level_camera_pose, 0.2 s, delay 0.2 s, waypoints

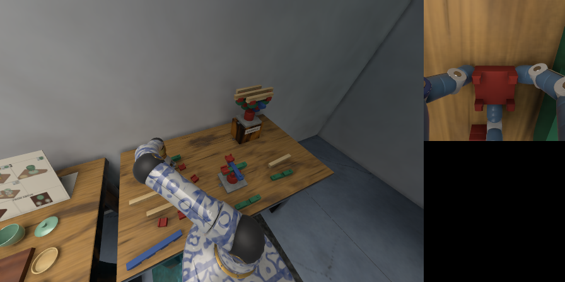R -289 788 516, 0 100 0, 2 0 100, 43, tips 0 -30 146, 26 16 146, -24 14 146. Base. Head -24 45. Camera 803, 0 70 71, 100 0 0
R428697379500600500502500600043t500500500i500500500m500500500 B500500500 E500500

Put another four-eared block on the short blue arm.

R428692379500600501502499600029t500506498i494493498m503498500
